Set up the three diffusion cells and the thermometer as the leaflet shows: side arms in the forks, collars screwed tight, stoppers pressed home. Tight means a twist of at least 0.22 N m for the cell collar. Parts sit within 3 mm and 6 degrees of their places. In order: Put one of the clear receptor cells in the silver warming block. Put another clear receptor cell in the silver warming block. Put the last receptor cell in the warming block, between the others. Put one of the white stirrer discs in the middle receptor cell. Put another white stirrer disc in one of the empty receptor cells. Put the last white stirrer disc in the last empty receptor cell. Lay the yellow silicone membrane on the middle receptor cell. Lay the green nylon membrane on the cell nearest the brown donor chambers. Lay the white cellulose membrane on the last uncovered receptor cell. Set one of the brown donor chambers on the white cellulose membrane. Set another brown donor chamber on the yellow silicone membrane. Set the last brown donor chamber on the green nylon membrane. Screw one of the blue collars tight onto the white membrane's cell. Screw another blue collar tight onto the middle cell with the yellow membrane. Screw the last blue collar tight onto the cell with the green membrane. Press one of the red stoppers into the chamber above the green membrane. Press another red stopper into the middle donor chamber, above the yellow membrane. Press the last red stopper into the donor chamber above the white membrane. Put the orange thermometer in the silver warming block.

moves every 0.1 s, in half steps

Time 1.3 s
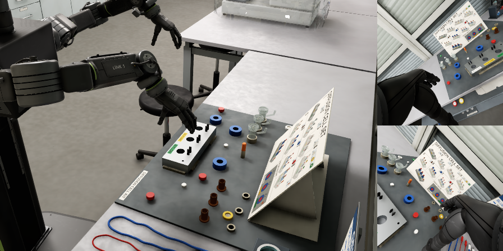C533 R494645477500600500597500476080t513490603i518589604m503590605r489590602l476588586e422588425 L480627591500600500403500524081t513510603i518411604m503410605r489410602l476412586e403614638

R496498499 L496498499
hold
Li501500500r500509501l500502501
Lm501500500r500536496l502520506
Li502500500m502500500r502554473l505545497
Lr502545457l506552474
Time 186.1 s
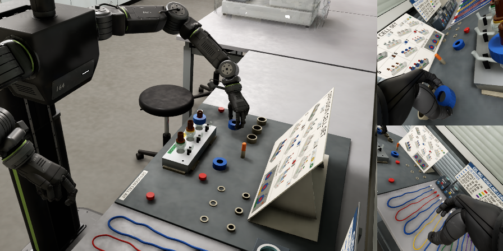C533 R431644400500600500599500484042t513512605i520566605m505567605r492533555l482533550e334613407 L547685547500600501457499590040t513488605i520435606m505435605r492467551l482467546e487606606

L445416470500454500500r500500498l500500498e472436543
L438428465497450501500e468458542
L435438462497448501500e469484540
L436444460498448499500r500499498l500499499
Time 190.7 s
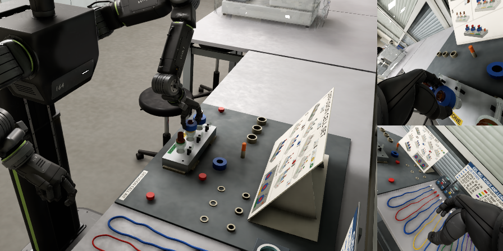C533 R431644399500600500599500484042t513512605i520566605m505567605r492533555l482533550e334613407 L505673523500600500424500435040t513488605i520435606m505435605r491465547l482465543e496572555

L499516502
L499516502
L499512504
L497508503
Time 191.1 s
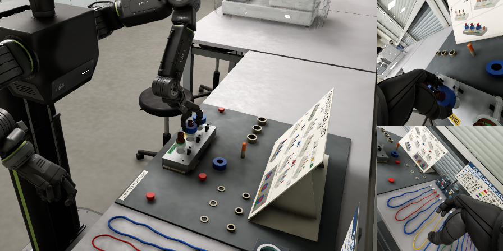C533 R431644399500600500599500484042t513512605i520566605m505567605r492533555l482533550e334613407 L505675523500600500424500435040t513488605i520435606m505435605r491465547l482465543e497574554

hold
L499498502
hold
hold
L499500504
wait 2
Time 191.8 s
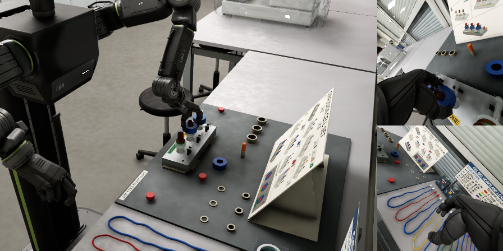C533 R431644399500600500599500484042t513512605i520566605m505567605r492533555l482533550e334613407 L505675523500600500424500435040t513488605i520435606m505435605r491465547l482465543e497575554

L497500503500546500500t502477495i498513497r500499499e504504531
L497500501499592502500e508518579
L497500501499632502500e506534636
L496500501497650501500e496550673
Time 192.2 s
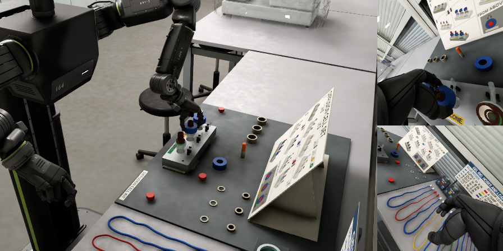C533 R431644399500600500599500484042t513512605i520566605m505567605r492533555l482533550e334612407 L506675523499600501407499464040t514488605i519435605m505435605r491464547l482465543e498576563

L496500501498658499500e477558694
L494500500496660499500
L493500502496660499500t500477495m501512497
L492502504496658499500
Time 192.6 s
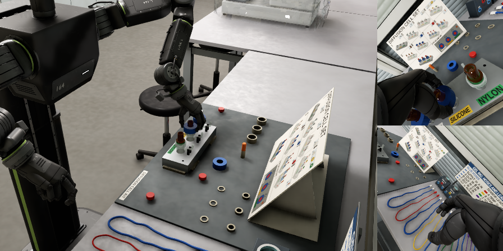C533 R431644400500600500599500484042t513512605i520566605m505567605r492533555l482533550e334613407 L505676523498600501410498543040t514487605i519435605m505435605r491464547l482465543e494583590

L494500504496638499500
L496500505496616499500
L496500505496596501500
L498500506496584501500
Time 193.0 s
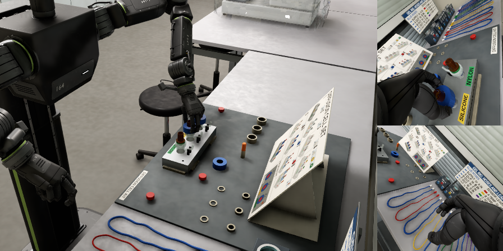C533 R431644399500600500599500484042t513512605i520566605m505567605r492533555l482533550e334613407 L505676523499600502456498590040t512487605i520435605m506434605r491464547l482465543e488587603

L501502504496578501500e502504501
L501502503496574499500e501524503
L501500503498572499500
L499500502497572501500e501564509
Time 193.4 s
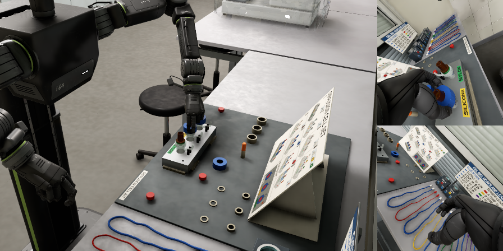C533 R430644399500600500599500484042t513512605i520566605m505567605r492533555l482533550e334613407 L505676523500600501494499600040t512487605i520435605m506434605r491464547l482465543e488589604

L499500502499588502500e506570502
L499502504499612504500
L499502504497636503500
L497500503497650503500e548534413
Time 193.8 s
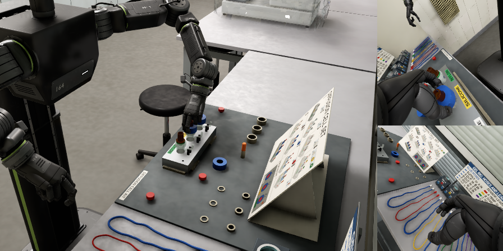C533 R430644399501600500599499484042t513512605i520566605m505567605r492533555l482533550e334613406 L505676523501600502544498590040t513487605i520435605m506435605r491464547l482465543e490599602

L499500502497658503500e554514390
Re500496500 L499500502499660504500e553498375
L499500502499662504500e549480363
Re498490499 L498502499501662503500e541448345
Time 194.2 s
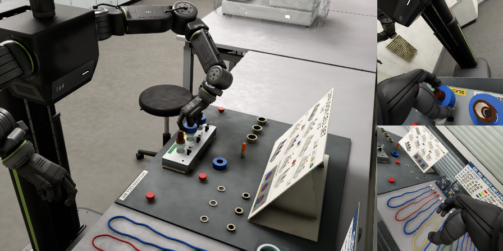C533 R431644399500600500599500484042t513512605i520566605m505567605r492533555l482533550e334613406 L505676524501600500596499529040t513488605i520435605m506435605r491464547l482465543e497600586

L500502500501662503500e527418331
L502500501502660501500t503476495m499511497e512410330
L503498503504634501500e499422361
L502498505504590501500
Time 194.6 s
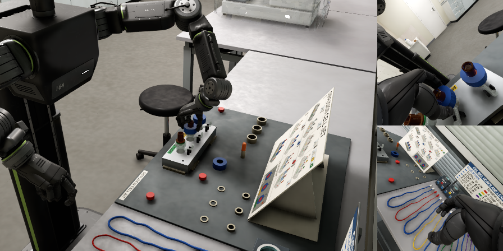C533 R431644399500600500599500484042t513512605i520566605m505567605r492533555l482533550e334612407 L505676523500600499586499450040t515489605i519436605m505436605r491464547l482465543e500588563

hold
Lt500475495
L501500504500508500500
L499500502
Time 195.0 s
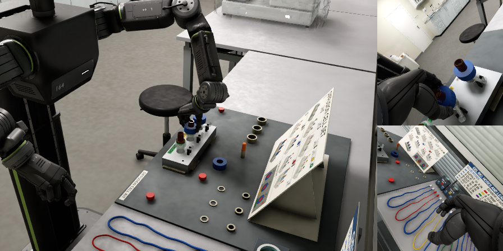C533 R431644399500600500599500484042t513512605i520566605m505567605r492533555l482533550e334612407 L505676523500600500574500433040t514489605i519436605m505436605r491464547l482465543e500585557

hold
hold
Lt499487498i500506499m500505499
Lt500501500i500501500m500501500
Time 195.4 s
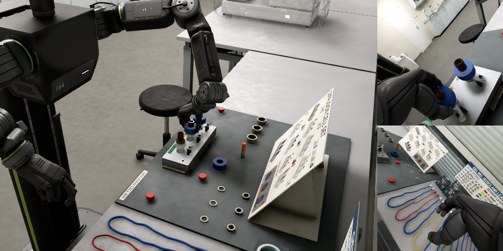C533 R431644399500600500599500484042t513512605i520566605m505567605r492533555l482533550e333612407 L505676523500600500574500433041t514489605i520436605m505436605r491464547l482465543e500585557

Li500499500m500499500
Lt500501500i500498500m500498500
Lt500501500i500498500m500497500
Lt500502500i500497500m500497500
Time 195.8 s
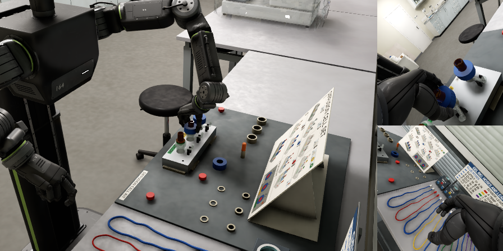C533 R431644399500600500599500484042t513512605i520566605m505567605r492533555l482533550e333612407 L505676523500600500574500433046t514491605i520434605m505433605r491464547l482465543e500585557

Lt499506500i500494500m500493500r500501503l500501503
Lt499504500i500494500
Lt499502500r500502506l500502505
Lr500500504
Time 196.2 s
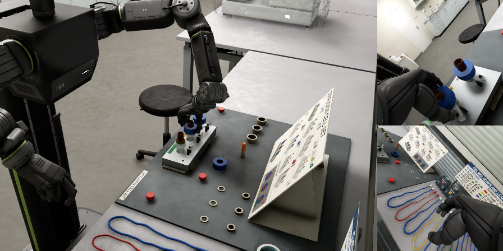C533 R431644399500600500599500484042t513512605i520566605m505567605r492533555l482533550e333612407 L505676523500600500574500433056t513495605i520428605m505427605r492466551l482467547e500585557

L499498504500476500500t499499500r500500502l500500502
L499500502500432500500r500500502l501500501
L499500502500388500500l501500501
L499500502500360500500e500546613
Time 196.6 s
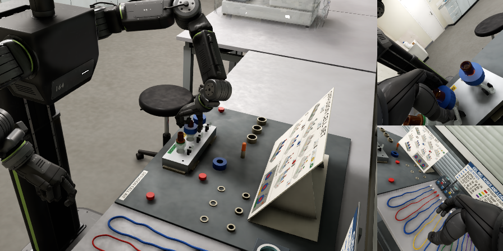C533 R431644399500600500599500484042t513512605i520566605m505567605r492533555l482533550e333612407 L505676523500600500592500462055t513495605i520427605m505427605r492466554l482467549e500587561

L499498504500348500500r500500502l500500501e491554637
L497498503500344500500l500500501e478566656
L497498503500340500500e463562663
L499496504498340499500
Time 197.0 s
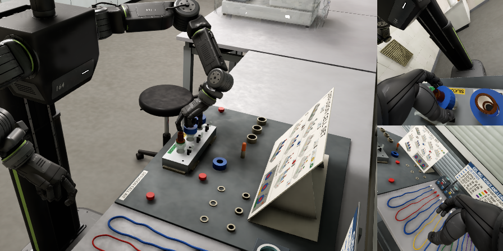C533 R431644400500600500599500484042t513512605i520566605m505567605r492533555l482533550e333612407 L505677523501600502592499540055t513495605i520427605m505427605r492466555l482467550e498595582

L499496502498340499500
L499496502498340499500e442512621
L498496499496348499500e444508603
L498496499496360499500e451506584
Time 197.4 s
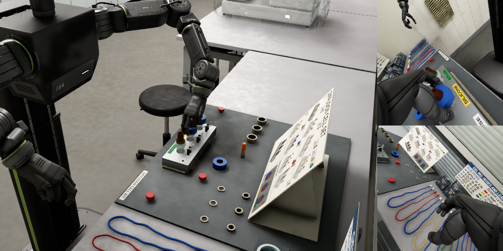C533 R431644400500600500599500484042t513512605i520566605m505567605r492533555l482533550e334612407 L505677524501600504533496594055t513495605i520427605m505427605r492466555l482467550e490598601

L497494497494376498500
L495494496494386500500
L494494494492390499500
L494494494494390498500
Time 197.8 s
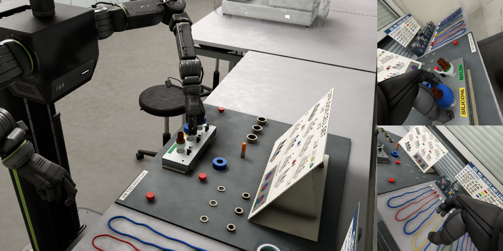C533 R431644399500600500599500484042t513512605i520566605m505567605r492533555l482533550e334612406 L505677524499600503473497596055t513495605i520427605m505427605r492466555l482467550e485598609

L498494495495380496500
L503494497496364494500
L506492496496352492500
L506492496496344492500e550542420
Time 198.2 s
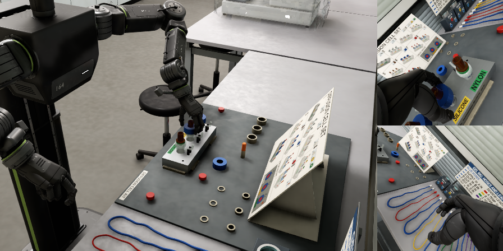C533 R431644400500600500599500484042t513512605i520566605m505567605r492533555l482533550e334612406 L505677523498600502418497557055t513495605i520427605m505427605r492466555l482467550e485605608

L501494492498354495500e575484378
Re500502500 L498496493498372495500e586410337
L500496500502388494500e577362315
L507494509506388494500e553352304
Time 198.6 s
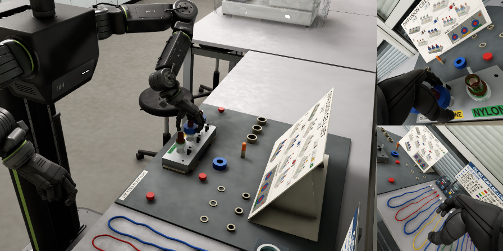C533 R431644399500600500599500484042t513512605i520566605m505567605r492533555l482533550e334612406 L504677521497600498400497494056t513495605i520427605m505426605r492466555l482467550e496599589

L510492514508374496500e526370308
L508490513508378496500e507404333
L506490508506410496500e499440389
L502492505e496470435
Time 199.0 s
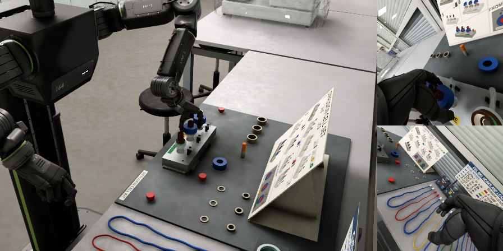C533 R431644399500600500599500484042t513512605i520566605m505567605r492533555l482533550e334612406 L505676522499600499419499442055t513495605i520427605m505427605r492466555l482467550e499583564

hold
hold
hold
hold
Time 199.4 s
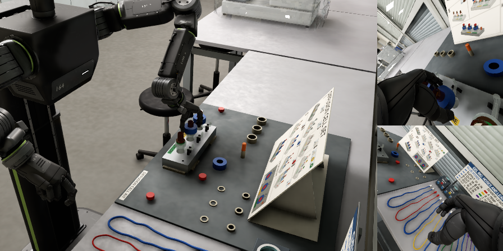C533 R431644399500600500599500484042t513512605i520566605m505567605r492533555l482533550e334612407 L505676523500600500422500437055t513495605i520427605m505427605r492466555l482467550e499581560

Lt500496500i500506500m500505500
hold
Lt500496500m500505500
Lt500496500i500505500m500505500
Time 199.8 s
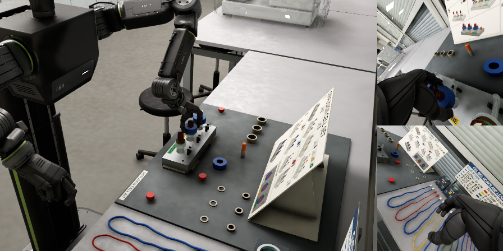C533 R431644399500600500599500484042t513512605i520566605m505567605r492533555l482533550e334612407 L505676523500600500422500437046t513491605i520433605m505432605r492466555l482467550e499581560

Lt500496500i500505500m500505500
Lt500496500i500505500m500505500
Li500501500m500501500
Lt501488499i500505500m500504499r500500498l500500499
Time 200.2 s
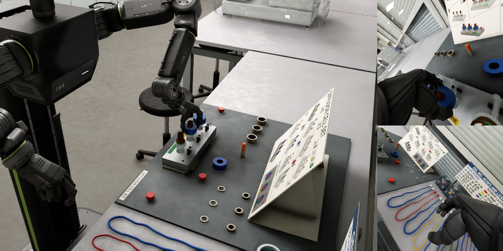C533 R431644399500600500599500484042t513512605i520566605m505567605r492533555l482533550e334612407 L505676523500600500422500437043t513490605i520435605m505434605r492466555l482467550e499581560

Lt501479496i499509498m500508497l501500498
Lt501477495i499511498m500511497r500500497
L499500502500520500500t501476495i499513498m500513497l501500498
L501500503500560500500r500500498l501500498
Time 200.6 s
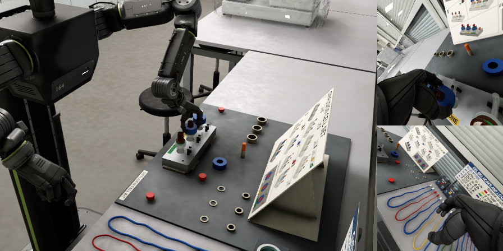C533 R431644399500600500599500484042t513512605i520566605m505567605r492533555l482533550e334612407 L505676522500600501420500441040t513487605i520435605m505435605r492466553l483467547e499581560

L499500504500600500500t502477495i498513498r500500498
L497500503499626502500r500500498l500500498e492496599
L495500502499640502500e485520641
L495500502497644501500r500500498l500500498e472540673
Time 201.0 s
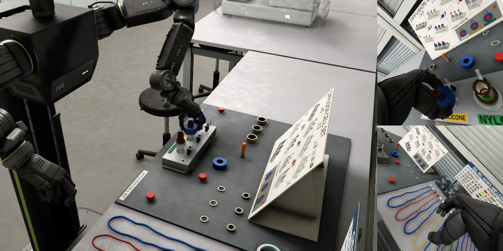C533 R430644399501600500599499484042t513512605i520566605m505567605r492533555l482533550e334612407 L506676522499600501400499499040t513488605i520436605m505435605r492466550l482467545e498580572

L494500504498646499500e457546678
L494500504496648499500
L496500505496642499500r500499498l500499499
L496500505498630499500
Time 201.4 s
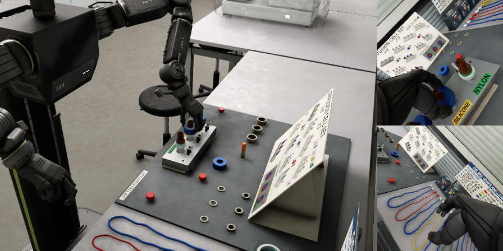C533 R431644400500600500599500484042t513512605i520566605m505567605r492533555l482533550e334612407 L505676523499600502427498568040t513487605i520436605m505435605r492466548l482467544e492585596

L495500507497618501500
L496500505496604501500
L499500504496590501500
L501500503496578501500e501508503
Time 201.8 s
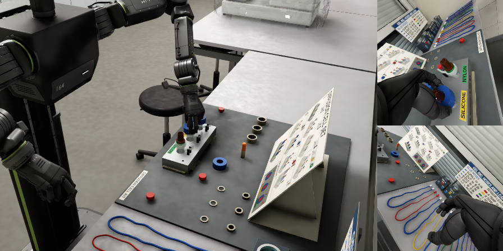C533 R431644399500600500599500484042t513512605i520566605m505567605r492533555l482533550e334612406 L505676523500600502473498596040t512487605i520435605m505434605r492465548l482466543e488587603

Re503500499 L501500503496572499500e500530506
L502500501497580501500e500564511
L499500502499602502500e504584508
L499500504499624504500
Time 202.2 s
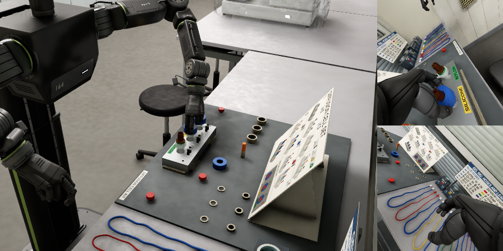C533 R430644399501600500599499484042t513512605i520566605m505567605r492533555l482533550e334612407 L505677523502600503517497599040t514487605i520435605m505434605r492465548l482466543e488594604

L499500504496640505500e531558449
L499500504495646507500
L499500504495648507500e552518397
L499500502498648506500t500478495i499514497r499499499l500499499
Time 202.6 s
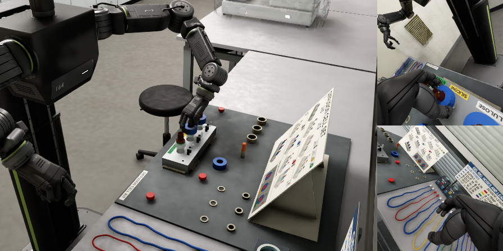C533 R431644399500600500599500484042t513512605i520566605m505567605r492533555l482533550e334612406 L505677523501600500579499561040t513487605i520435605m505434605r492465548l482466543e493601596

L499500502499648504500e546488376
Re498496499 L500500500501648503500e540466365
L500500500501648503500e531430348
L500498500502648501500e519412339
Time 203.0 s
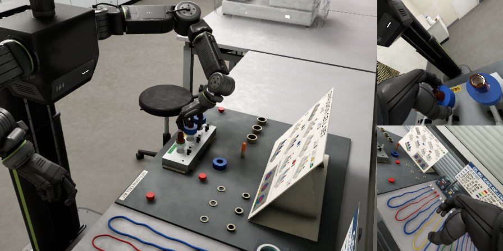C533 R431644400500600500599500484042t513512605i520566605m505567605r492533555l482533550e334612407 L505677523500600499599500488040t513488604i520436605m505435605r491465547l482465543e499598577

L502498501502646501500e505410344
L503496503502626501500e496430375
L503498503504588501500
hold
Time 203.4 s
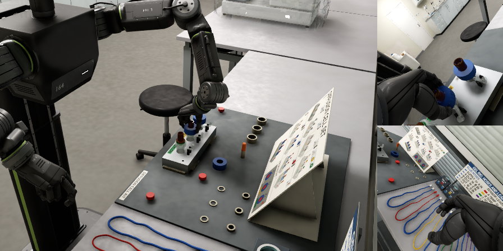C533 R430644399500600500599500484042t513512605i520566605m505567605r492533555l482533550e334612406 L506677523500600500574500433040t513488604i520436605m505435605r491465547l482465543e500586558

L499498502
hold
hold
hold
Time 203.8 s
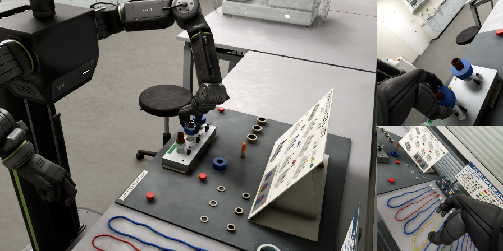C533 R431644399500600500599500484042t513512605i520566605m505567605r492533555l482533550e334612407 L506677523500600500570501429040t513488604i520436605m505435605r491465547l482465543e500585555

Lt500487498i499507499m500506498
Lt500499500i500501500m500501500
Lt500501500i500499500m500499500
Lt500501500i500498500m500498500
Lt500501500i500498500m500498500
Lt500502500i500497500m500497500
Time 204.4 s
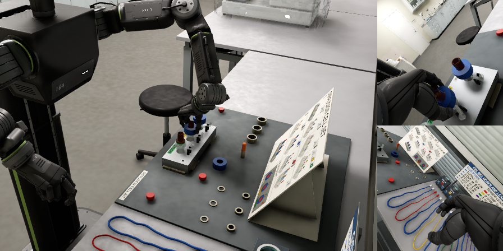C533 R431644399500600500599500484042t513512605i520566605m505567605r492533555l482533550e334612407 L506677523500600501570501429045t513491605i521434605m505433605r491465547l482465543e500585555

Lt500506500i500493500m500494500r500501502l500500501
Lt500504500r500501505l500502504
Lr500500504l500501503
Li499498500r500500503l501501505
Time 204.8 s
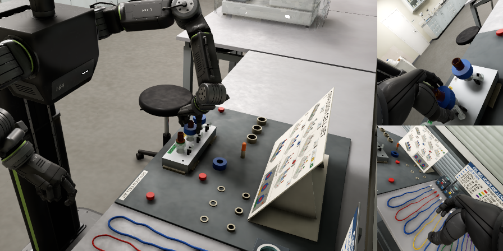C533 R431644399500600500599500484042t513512605i520566605m505567605r492533555l482533550e334612407 L506677523500600501570501429055t513495605i521427605m505428605r491465551l481467546e500585555

L499498504500480500500r500500502
L499500504498436499500l501501503
L499500504499394497500r500500502l500501502
L497500503500364500500l500500501e503542603
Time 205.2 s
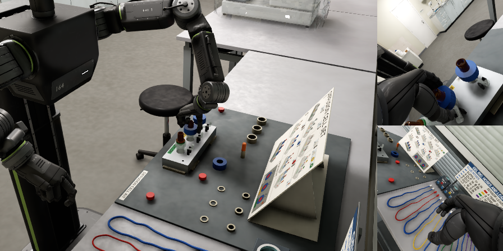C533 R430644399500600500599500484042t513512605i520566605m505567605r492533555l482533550e334612407 L505677523500600500585500447056t513495605i520427605m505427605r491466553l482467549e500587560

L497500503500350500500t500499500r500500502l500500501e495554632
L497498503499344502500e483568653
L497498503500342500500e468562661
L499496504498342499500r500501501
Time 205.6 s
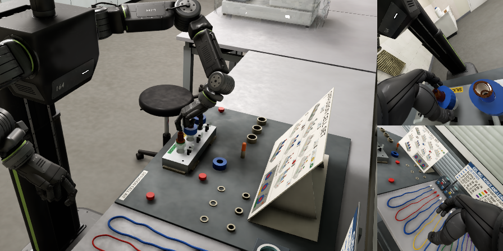C533 R431644399500600500599500484042t513512605i520566605m505567605r492533555l482533550e333612407 L505677523500600501597499522055t513494605i520427605m505427605r491466555l482467550e499595580

L499496504498342499500
L499496502498342499500e442512626
Re505502498 L497496501498348499500e442512609
L498496499496360499500e446510591
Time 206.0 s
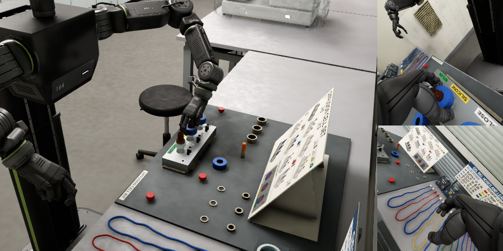C533 R431644400500600500599500484042t513512605i520566605m505567605r492533555l482533550e334612406 L505677524501600503550497586055t513494605i520427605m505427605r491466556l482467550e491598600

L497494497494372498500e456502569
L497494497494382500500
L494494494494388500500
L494494494494392500500
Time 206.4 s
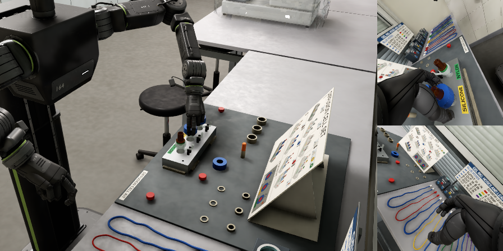C533 R431644400500600500599500484042t513512605i520566605m505567605r492533555l482533550e334613406 L505677524499600503487497599055t513494605i520427605m505427605r491466556l482467550e485598608

L496496494496382499500
L499494496496368494500
L504494495496352494500
L506492496496346492500
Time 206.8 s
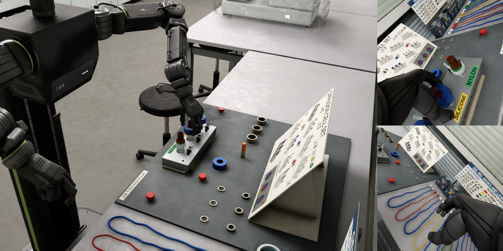C533 R431644400500600500599500484042t513512605i520566605m505567605r492533555l482533550e334613406 L504678523497600503431496572055t513494605i520427605m505427605r491466556l482467550e484604609

L506492496496358492500e551534418
L500494494498380495500e566478392
Re500500500 L498496495499400496500e575412361
L499498502501410496500e568370340
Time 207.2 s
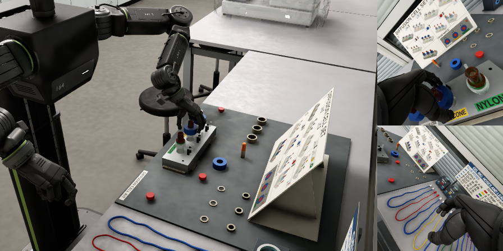C533 R431644400500600500599500484042t513512605i520566605m505567605r492533555l482533550e334612406 L504677522497600499401498512055t513494605i520427605m505427605r491466556l482467550e493605595

L506496508506398496500e552356313
L508494513508380496500e530368305
L509492512508394496500e513406345
L506490508506428496500e502444401
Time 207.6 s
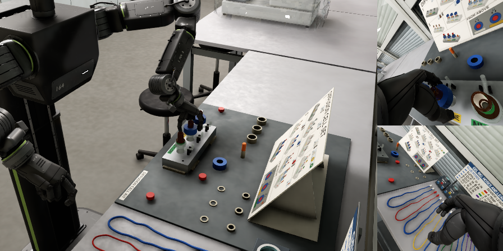C533 R431644399500600500599500484042t513512605i520566605m505567605r492533555l482533550e334613407 L505677522499600499409498459055t513494605i520427605m505427605r491466556l482467550e500586569

Le499474451
L500496506
hold
hold
